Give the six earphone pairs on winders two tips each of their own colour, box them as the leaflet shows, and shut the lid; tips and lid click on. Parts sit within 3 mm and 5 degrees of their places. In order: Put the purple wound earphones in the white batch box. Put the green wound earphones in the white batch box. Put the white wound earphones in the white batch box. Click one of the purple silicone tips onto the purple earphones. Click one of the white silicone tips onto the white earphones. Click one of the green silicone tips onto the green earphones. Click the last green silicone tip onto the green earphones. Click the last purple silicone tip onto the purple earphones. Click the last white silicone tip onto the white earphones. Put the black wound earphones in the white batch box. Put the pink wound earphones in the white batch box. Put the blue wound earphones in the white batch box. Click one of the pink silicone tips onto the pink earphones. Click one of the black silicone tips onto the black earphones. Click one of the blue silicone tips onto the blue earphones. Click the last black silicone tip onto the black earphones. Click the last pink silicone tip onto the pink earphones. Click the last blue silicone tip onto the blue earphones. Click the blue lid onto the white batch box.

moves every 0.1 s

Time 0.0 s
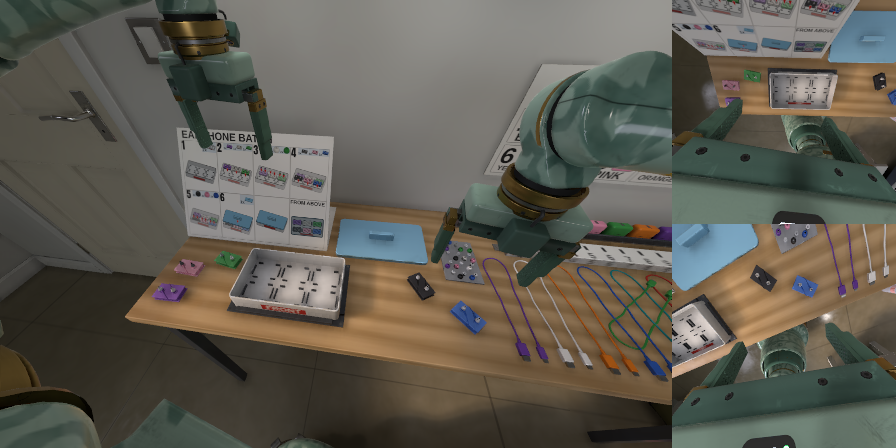C545 R553575299500600499594499466110e611520256 L458546339501600499594499466110e398513306

R500499499500500500460 L500499499500500500460
R505500497500500500460 L497503498500502500460
R514502493500500500460 L492508497500505500460
R526504486 L484515495500509500482
R537505479 L477522492500514500500
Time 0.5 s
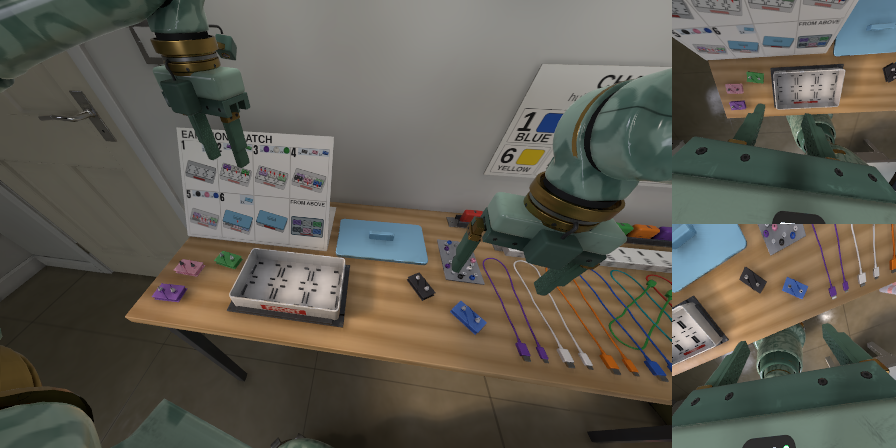C545 R562576295500600499594500466086e616521250 L453551337501600499590499456052e394517305

R543506474500500500460 L474526490500517500500
R544507471500500499484 L472527490500518500500
R544507468 L471529491500518501500
R543506467 L471529491500518501500
R542507465 L472528490500518500500
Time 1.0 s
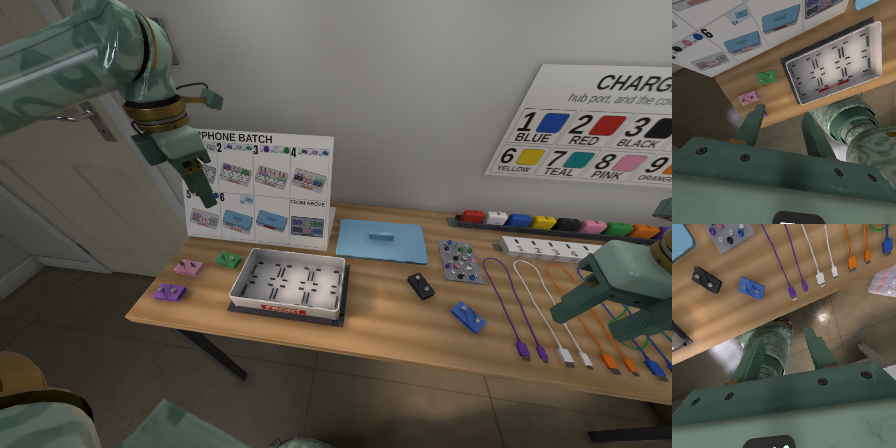C545 R586580278500600500594500466056e630528224 L437567332501600500570499428052e381531296

R540507463 L472528490500518500500
R538507462 L472528491500517500500
R537507461 L471528491500517501500
R535507459 L471528490500518501500
R533507457 L472528490500518500500
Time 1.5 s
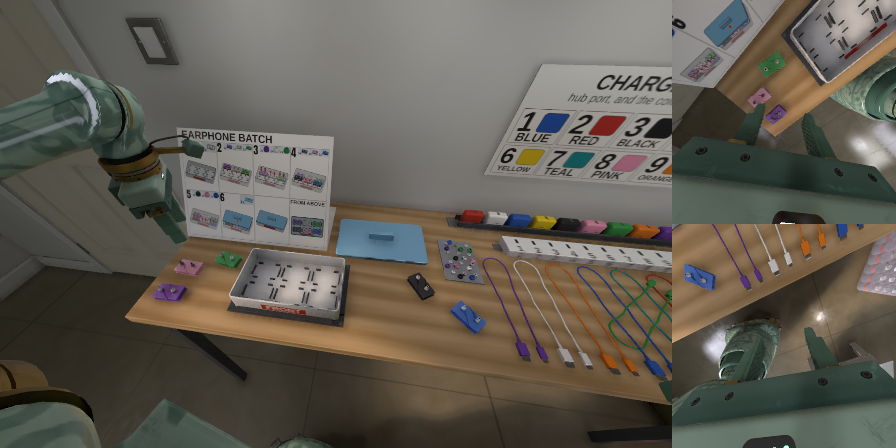C545 R606584257500600500594500466056e632538192 L422583327500600500542500409052e370540280

R531507456 L471528491500518500500
R529507456 L471528491500518501500
R524506462 L472529491500518501500
R517504472500500499500e490507481 L473530491500519500500e494512473
R509502484e490507483 L475531492500518500500e495513476
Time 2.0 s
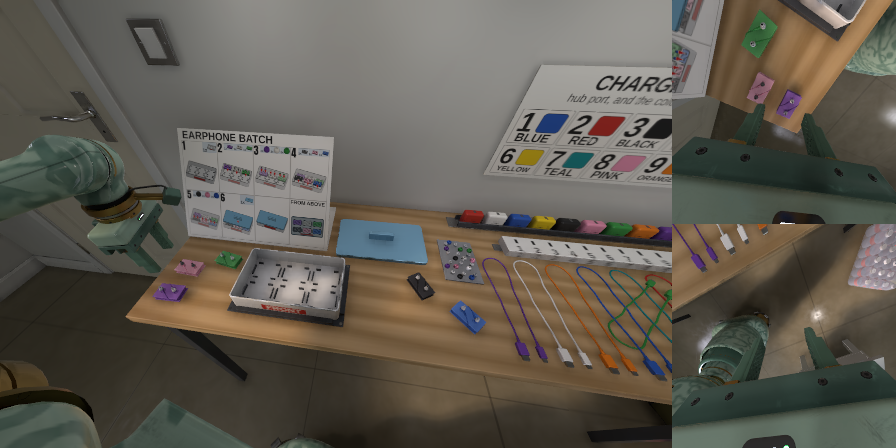C545 R618587238500600500594500466056e623546168 L406600322501600499508499400052e365546265

R504501493 L479532493501517501500e496509481
R501500498 L485528495501514501500e498507487
Re502501501 L492521498500511500500e500505494
L496512499500506500500
L499504499
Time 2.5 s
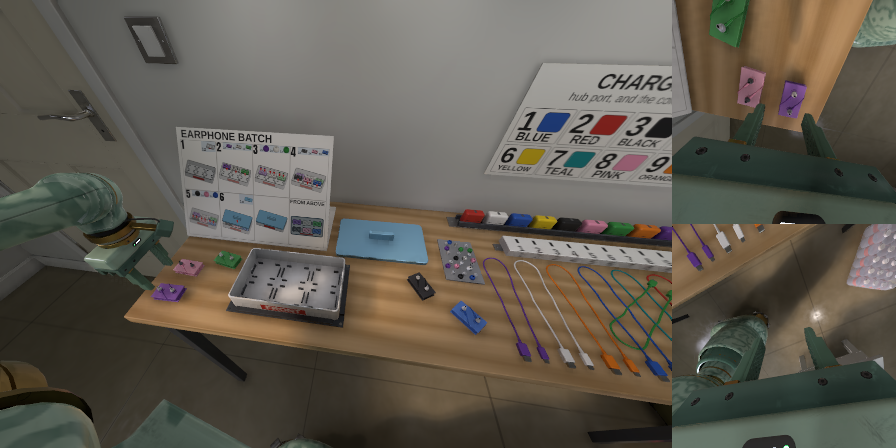C545 R619586236500600500594500466056e622547165 L401611320500600500488500401052e364548259

L500501499
hold
hold
L501507496
L502519490
L502523490500499500500
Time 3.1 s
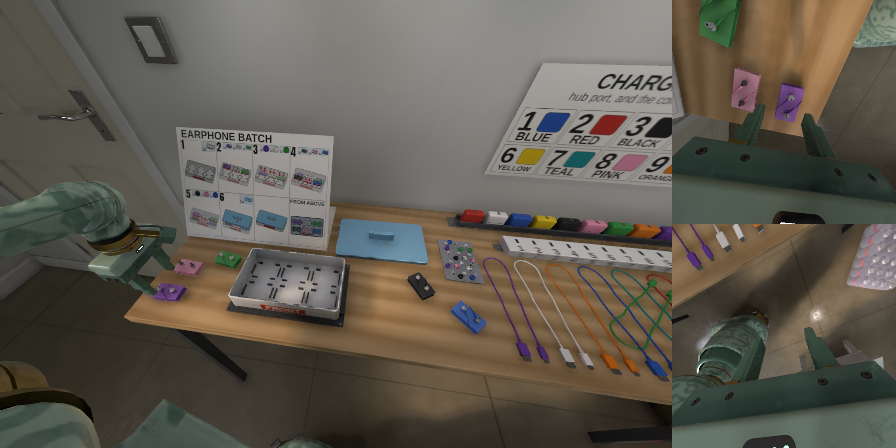C545 R619587236500600500594500466056e622547165 L401616318500600500488500401052e364549258

L500517495
L500512499e501503499
L500510500e501504501
L500509500
L500508499
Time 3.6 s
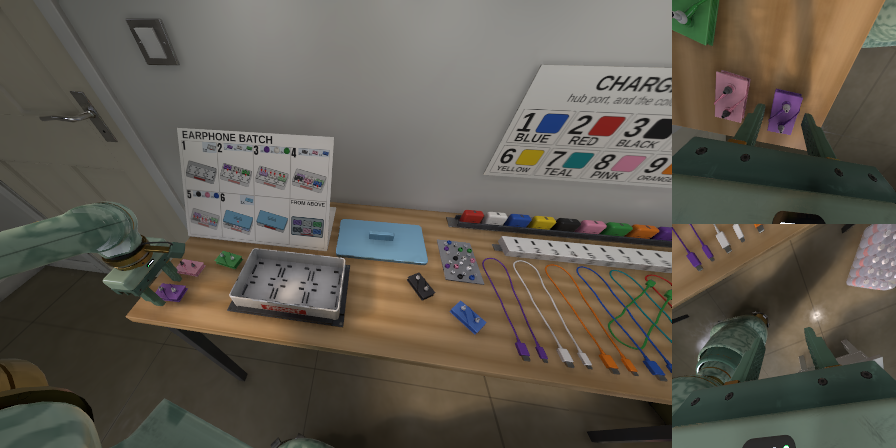C545 R619587237501600500594500466056e622547166 L401624317500600500489500401052e365550259

L500505499
hold
L500500500
hold
L500500500500500500475
hold
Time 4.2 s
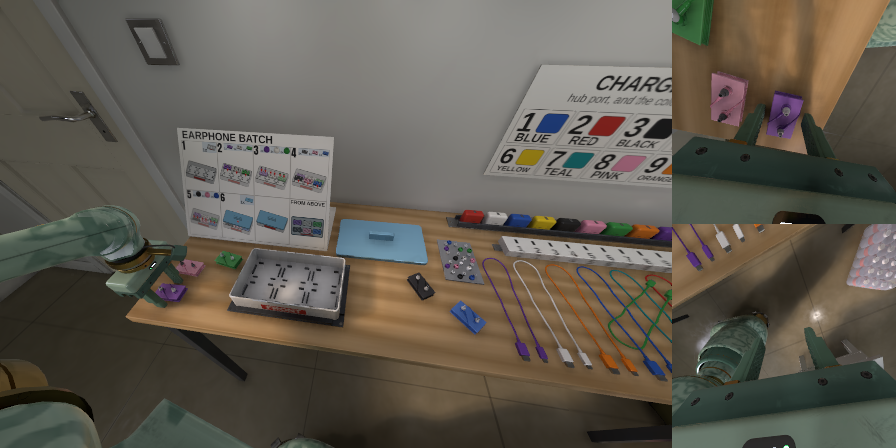C545 R619587237500600500594500466056e622547165 L401626317500600500489500401038e365550259

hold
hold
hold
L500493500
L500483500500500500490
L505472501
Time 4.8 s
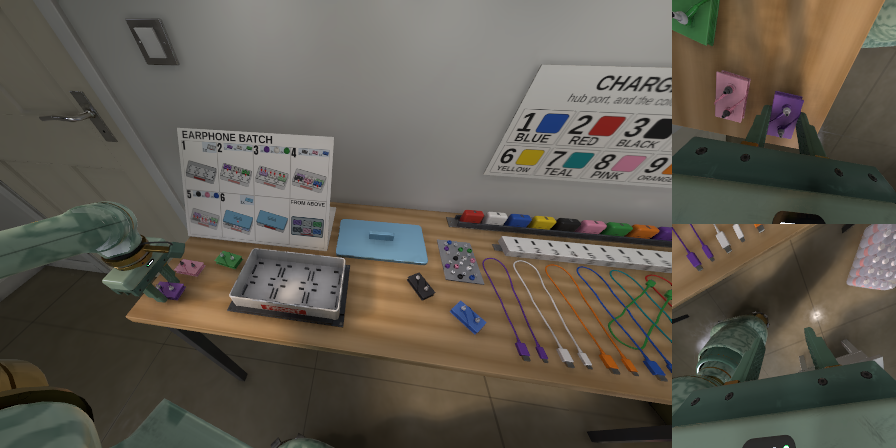C545 R619587237500600500594500466056e622547165 L401622317500600500489500401035e364550258

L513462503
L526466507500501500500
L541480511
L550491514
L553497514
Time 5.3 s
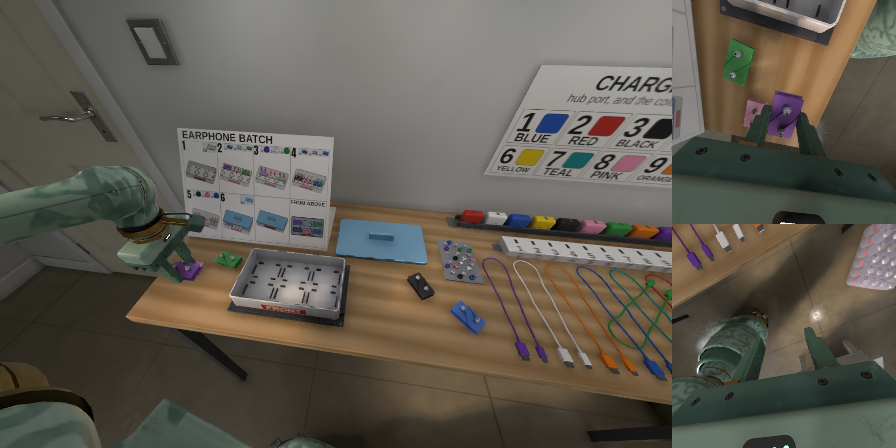C545 R619587237500600500594500466056e622547165 L418609322499600500488500401035e367545272

L554499514500501499500
L554499514
L553500514500501499500e531486549
L552501514
L543502512
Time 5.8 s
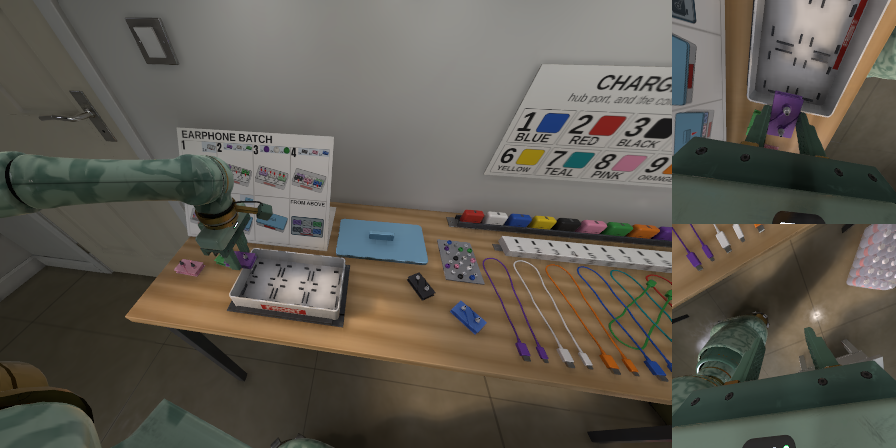C545 R619587236500600500594500466056e622547165 L447608330499600499487499401035e384537301

L530505507
L516504504501501499500
L506502502
hold
hold
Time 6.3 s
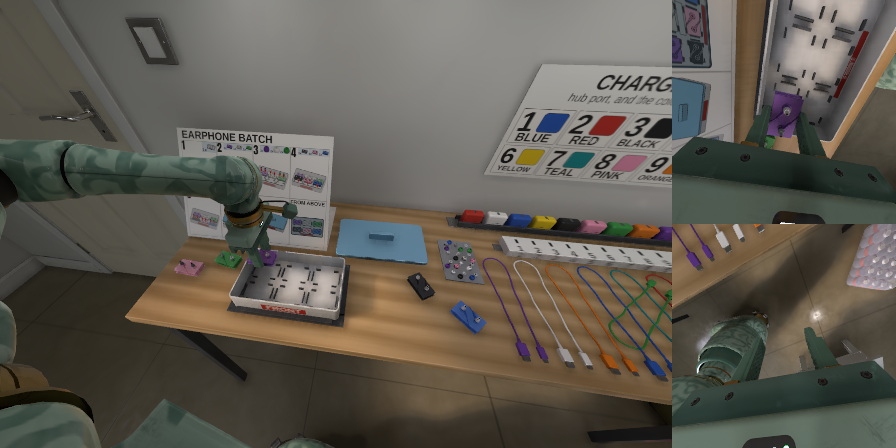C545 R619587236500600500594500466056e622547165 L456610332500600500486500401035e391537307

L499501500
L499507500
L499513500500499500500
L499517500
L499518500
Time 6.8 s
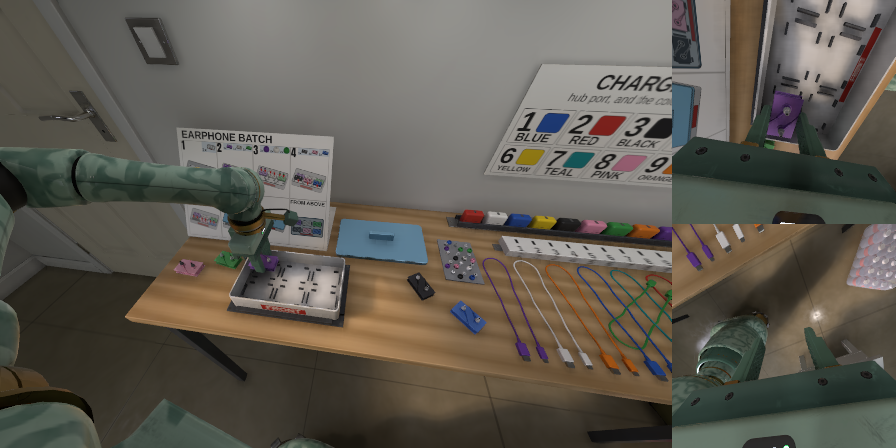C545 R619587236500600500594500466056e622547165 L456617332500600500487500401035e392539308

L500516499
L500512499
L500508500
L500505500
L500504500
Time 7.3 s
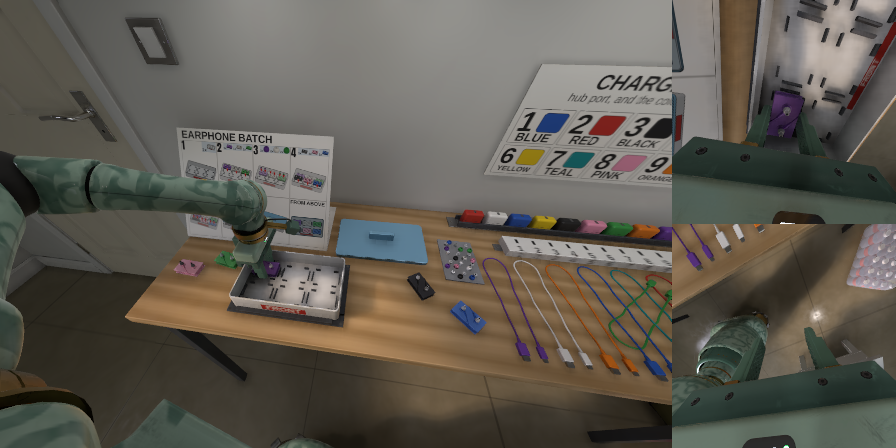C545 R619587236500600500594500466056e622547165 L456622332500600500487500401035e393542309

L500503499
hold
L499500500
hold
hold
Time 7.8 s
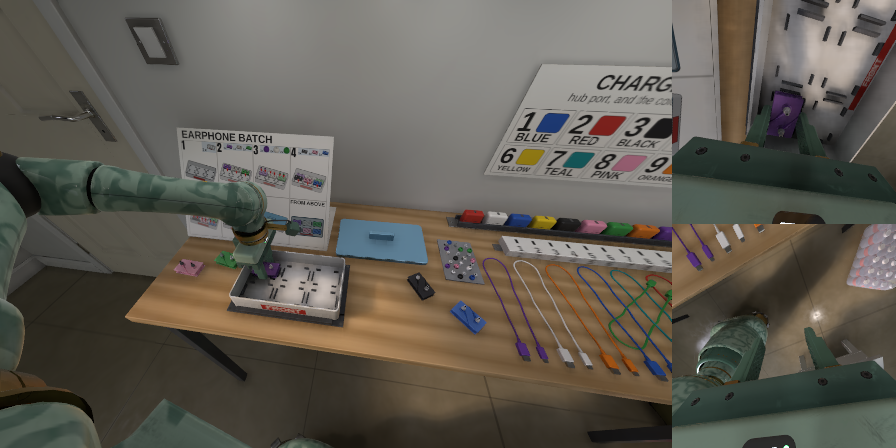C545 R619587236500600500594500466056e622547165 L455623332500600500487500401035e393542309

L500500499500500500510
L500500499500500500505
hold
L500499500
L500497500
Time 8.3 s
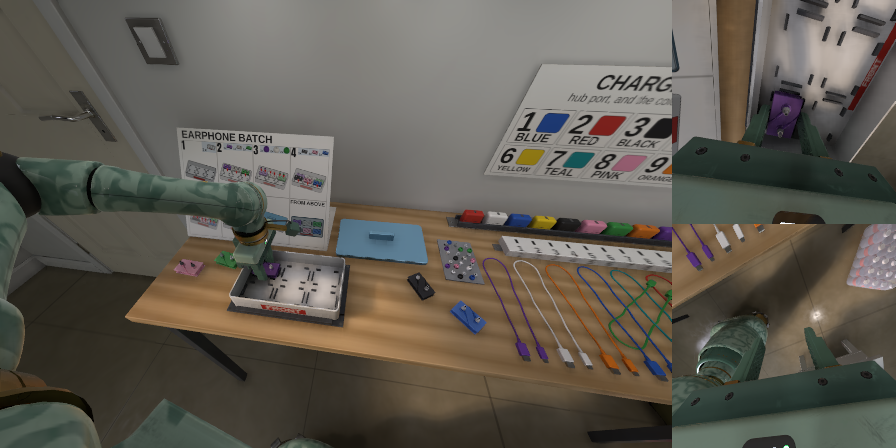C545 R619587236500600500594500466056e622547165 L456623332500600500487500401040e393542309

L500489500
L498480500
L492470503500502500500
L483465505500504500500
L468475510500506500500
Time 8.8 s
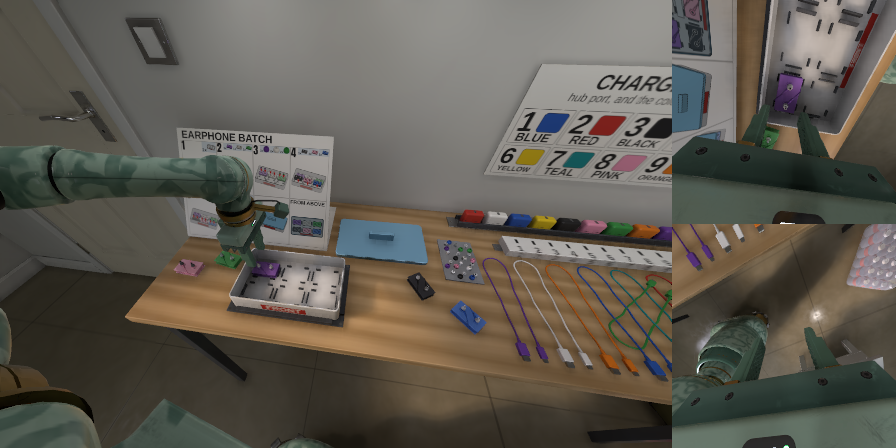C545 R619587236500600500594500466056e622547165 L450609334500600501482501402040e388538305

L455489515500507500512
L450502516499508501500
L454510515499508501500
L468515510500506501500
L483517505501504500500
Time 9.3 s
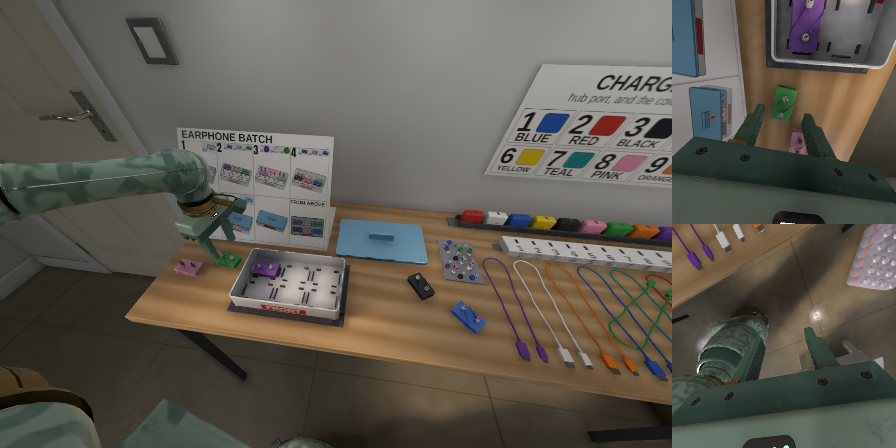C545 R619587236500600500594500466056e622547165 L428613341500600500470500405052e378541293

L494511502
L498504500
L500500500500500501500
hold
hold
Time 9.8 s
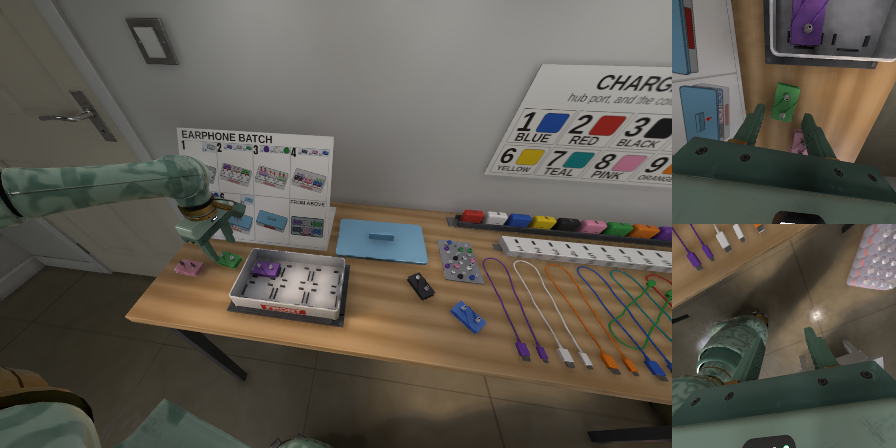C545 R619587236500600500594500466056e622547165 L428615341500600500469500405052e378542293

L500506499
L500512498
L501514499e502499503
L500512500
L500511499
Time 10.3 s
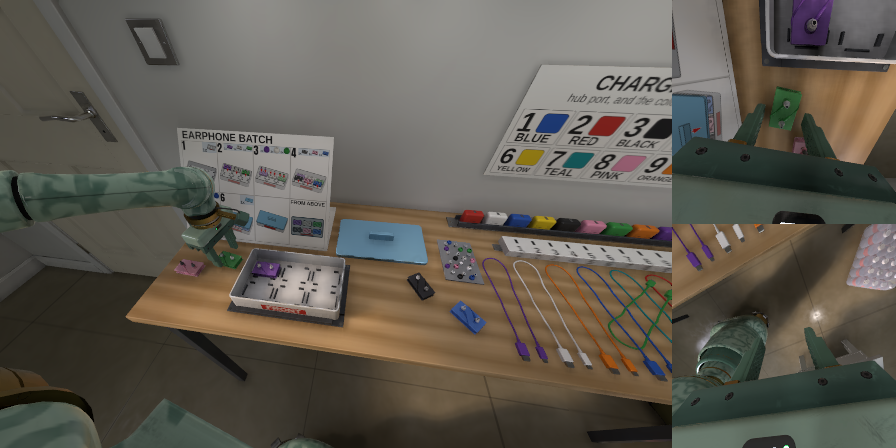C545 R619587237500600500594500466056e622547165 L428621341500600500469500405052e379542294

L500510499
L500508500
L500507500
hold
hold
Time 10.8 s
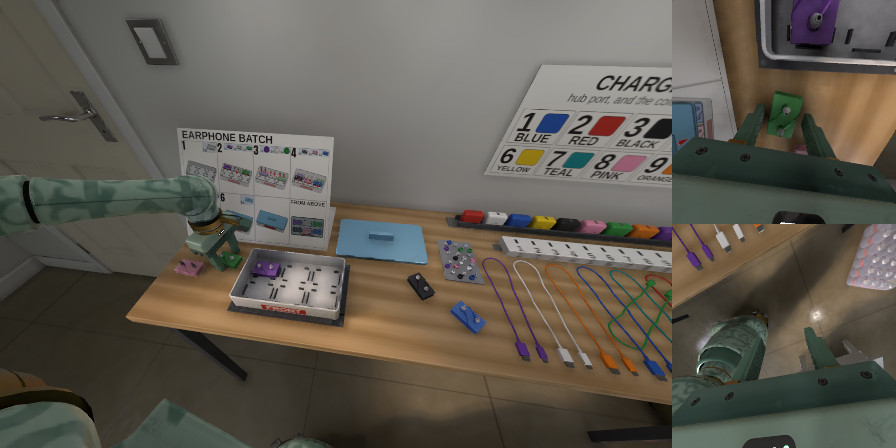C545 R619587237500600500594500466056e622547165 L428625341500600500469500405052e380543295

hold
L500500500
L500500500500500500475
hold
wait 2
L500498499
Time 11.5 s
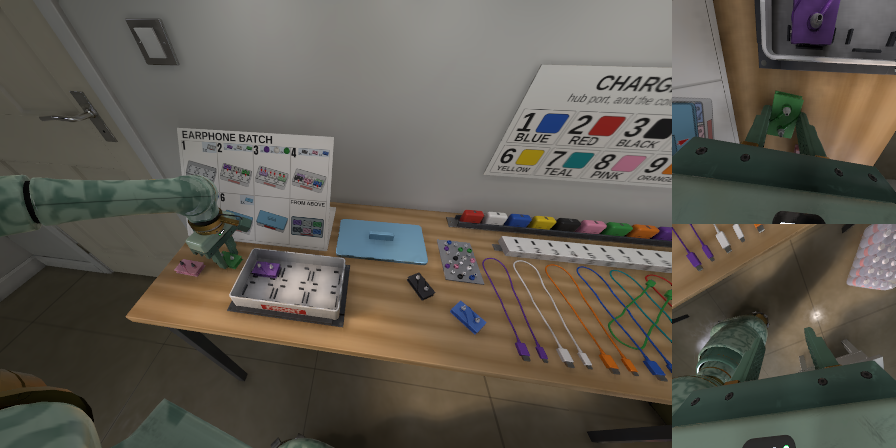C545 R619587237500600500594500466056e622547165 L428625341500600500469500405035e380543295

L500490499
L501479500
L507468498500499500500
L516462496500497500500
L531470493500497500500
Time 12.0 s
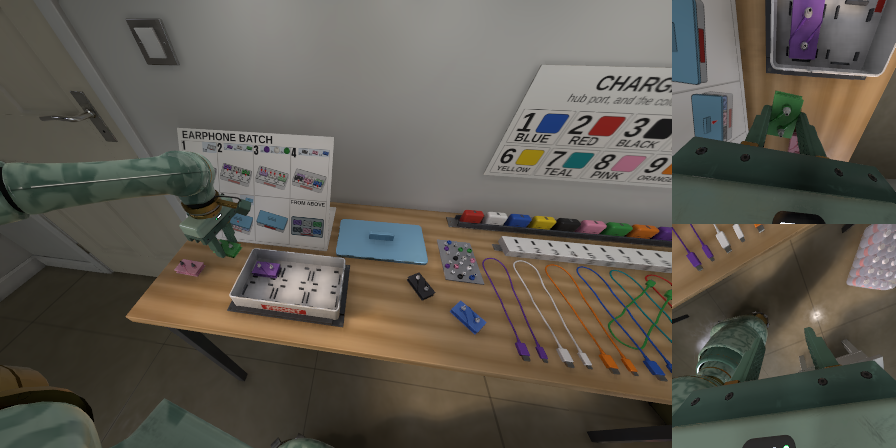C545 R619587237500600500594500466056e622547166 L433611340500600501471501404035e379541294

L545484490499497500500e518489523
L552493489499496500500e527489530
L553497488500496499500e531491530
L553499487500496499500
L553500488500496499500
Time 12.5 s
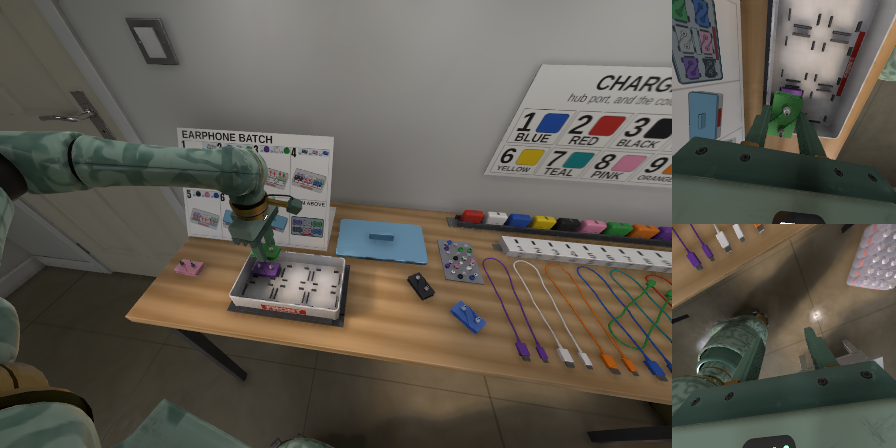C545 R619587237500600500594500466056e622547165 L461608334499600500478500402035e394535309

L554500488500496499500
L552500488500496499500
L552500488500496499500
L549502488500497499500
L537504491500498499500
